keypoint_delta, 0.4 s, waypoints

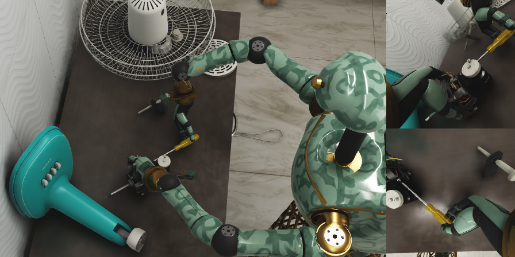R 37 1574 883, 39 46 -80, -32 88 35, 11, tips 12 25 105, 18 48 105, 4 49 105. L -87 1567 765, -12 99 11, 61 16 -78, 71, tips 3 0 103, 19 -85 106, 4 -81 105. Camera 1615, 3 86 50, 100 -3 0

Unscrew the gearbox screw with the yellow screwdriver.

R499501499499507503505489495t504517494i499488495m499496498 L501504500492498512510503490t512453490i498531502m500518498
